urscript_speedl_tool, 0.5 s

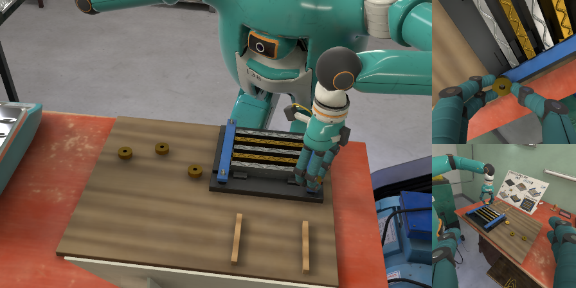R -126 407 1120, 42 32 -85, -83 -23 -50, 126, tips 0 -75 146, 12 74 147, -12 74 147. L 210 662 723, 0 100 0, 65 0 76, 18, tips 0 17 144, 12 -20 146, -12 -15 145. Base. Camera 725, 2 63 78, 100 -3 0

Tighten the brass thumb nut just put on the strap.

speedl(in_tool([0.000, 0.000, 0.000, 0.00, 0.00, 0.00]), a=5) # right
rq_move(0) # right
set_thumb([0.000, 0.000, 0.000]) # right
set_index([0.000, 0.000, 0.000]) # right
set_middle([0.000, 0.000, 0.000]) # right
speedl(in_tool([0.003, 0.000, -0.006, 0.00, 0.00, 0.00]), a=5) # left
rq_move(208) # left
set_thumb([0.000, 0.050, 0.022]) # left
set_index([0.000, -0.045, 0.016]) # left
set_middle([0.000, -0.034, 0.012]) # left
set_base([0.000, 0.000, 0.000])
